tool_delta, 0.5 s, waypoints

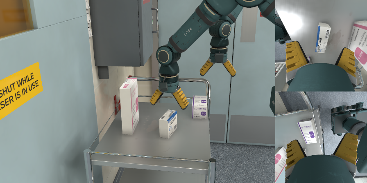R 324 376 1185, 0 100 0, 98 0 -20, 86. L 100 428 1000, 0 100 0, -89 0 45, 83. Camera 541, -1 34 94, 100 4 0

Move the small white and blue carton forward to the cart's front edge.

R500500500500500500500 L500502523500500499499
